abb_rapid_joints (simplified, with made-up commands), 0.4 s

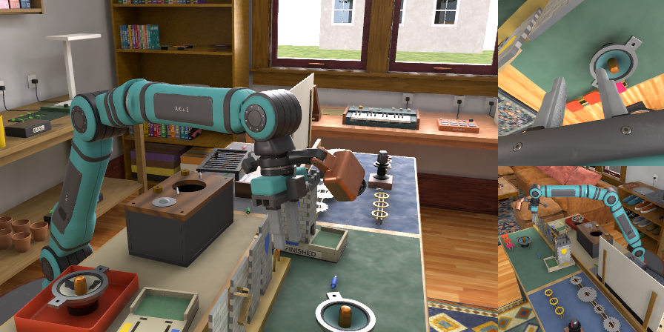R joints 38 25 62 -3 81 -2, 732 -556 208, 14 -17 -97, 59 80 -5, 35. Base. Camera 697 -1325 604, -4 95 -32, 100 5 0
MoveAbsJ [38.1,24.8,62.1,-3.3,80.8,-1.7], v10, fine, tool0;
g_MoveTo 35.1;
Set_base [0.0,0.0,0.0];

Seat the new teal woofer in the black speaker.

MoveAbsJ [35.0,32.3,58.4,-4.9,74.2,13.5], v300, fine, tool0;
Set_base [0.1,-0.2,0.0];
